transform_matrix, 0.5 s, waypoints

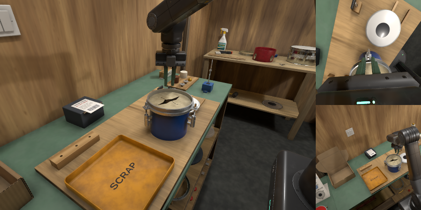R 585 -156 977, 0 0 -100, -84 -55 0, 16. Base. Camera 269 395 1230, 48 -72 -49, -82 -57 2
matrix: 0.550 -0.835 -0.005 0.585 -0.835 -0.550 0.000 -0.156 -0.002 0.004 -1.000 0.977; gripper: 0.016
base: 0.000 0.000 0.000

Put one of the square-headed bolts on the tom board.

matrix: 0.550 -0.835 -0.004 0.585 -0.835 -0.550 -0.001 -0.156 -0.002 0.004 -1.000 0.964; gripper: 0.000
base: 0.001 0.001 0.000
